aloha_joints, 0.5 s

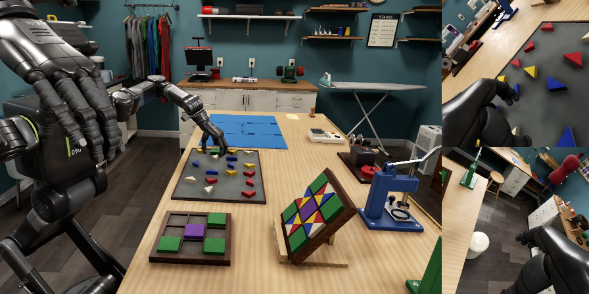R joints 126 45 -76 55 -99 97 -171, 555 -397 418, 0 0 -100, 100 0 0, 96, tips 15 -12 123, 21 106 124, 4 106 125, -13 107 122, -28 104 102. L joints 69 104 -71 131 68 -51 39, 354 408 62, 0 0 -100, -100 -2 0, 62, tips 15 -8 124, 24 -85 125, 6 -85 125, -10 -40 66, -21 -39 60. Torso joints 268. Camera 854 -631 540, -38 85 -36, 91 41 2
[1.201, 1.815, -1.243, 2.293, 1.195, -0.890, 0.679, 0.64, 0.015, -0.008, 0.124, 0.024, -0.085, 0.125, 0.006, -0.085, 0.125, -0.010, -0.040, 0.066, -0.021, -0.039, 0.060, 2.206, 0.780, -1.328, 0.954, -1.725, 1.696, -2.982, 1.00, 0.015, -0.012, 0.123, 0.021, 0.106, 0.124, 0.004, 0.106, 0.125, -0.013, 0.107, 0.122, -0.028, 0.104, 0.102, 0.268]

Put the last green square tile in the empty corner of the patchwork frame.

[1.176, 2.018, -1.337, 2.135, 1.257, -0.758, 0.637, 0.65, 0.015, -0.009, 0.124, 0.024, -0.085, 0.125, 0.006, -0.086, 0.125, -0.010, -0.040, 0.066, -0.022, -0.039, 0.059, 2.204, 0.781, -1.328, 0.956, -1.725, 1.695, -2.981, 1.00, 0.015, -0.012, 0.123, 0.021, 0.106, 0.124, 0.004, 0.106, 0.125, -0.013, 0.107, 0.122, -0.028, 0.104, 0.102, 0.269]
